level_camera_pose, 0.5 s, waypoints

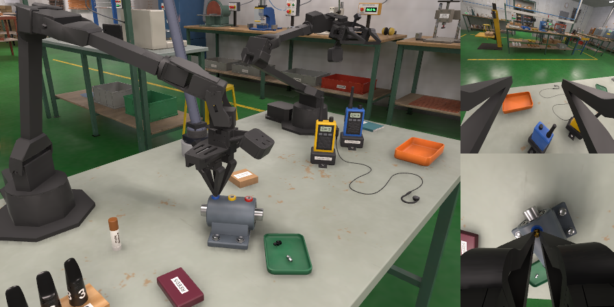R -27 357 654, 0 100 0, 56 0 83, 6. L 428 129 1176, 43 25 -87, -88 -8 -47, 66. Camera 1250, 0 39 92, 100 0 0
R493589413500600500556500583006 L607532544543525413412492453066

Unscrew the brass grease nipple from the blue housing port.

R493589415500600500456500590000
